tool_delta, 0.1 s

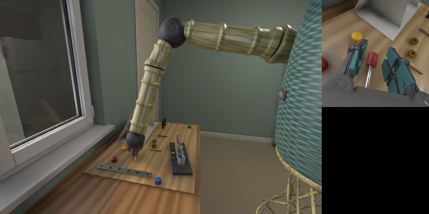R -150 486 826, -17 62 77, 98 0 22, 43. Base. Camera 563, 0 28 96, 100 -1 0

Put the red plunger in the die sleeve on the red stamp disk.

R490500508501500500500 B500500500
